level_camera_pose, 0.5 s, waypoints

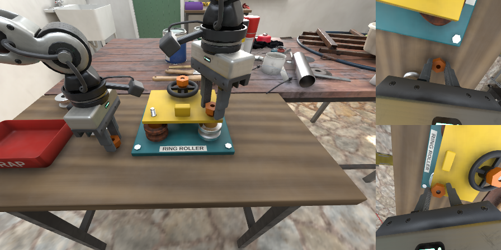R 53 199 270, 0 100 0, -49 0 87, 39. L -181 282 245, 0 100 0, 0 0 -100, 29. Base. Head 0 43. Camera 1100, 0 68 73, 100 0 0
R513550317500600500451500587039 L455570311500600500500500400029 B500500500 E500500

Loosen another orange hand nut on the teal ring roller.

R513550317500600500452500588003 L455570311500600500500500400000
